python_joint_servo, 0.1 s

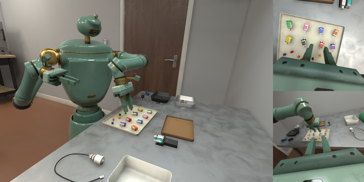R joints 30 32 2 138 -133 78 -29, 506 -155 186, 62 75 -23, 77 -64 -3, 22. L joints 107 11 -92 73 -143 108 57, 648 61 67, 29 16 -94, 48 -88 0, 36. Torso joints 190. Camera 1206 -244 358, -81 51 -30, 52 85 4
right.servo_j([0.530, 0.565, 0.027, 2.406, -2.327, 1.364, -0.500])
right.gripper.move(0.022)
left.servo_j([1.861, 0.186, -1.607, 1.280, -2.488, 1.884, 1.003])
left.gripper.move(0.036)
torso.move(0.190)

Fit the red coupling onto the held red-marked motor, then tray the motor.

right.servo_j([0.531, 0.564, 0.026, 2.405, -2.326, 1.363, -0.500])
left.servo_j([1.859, 0.188, -1.606, 1.281, -2.488, 1.882, 1.002])
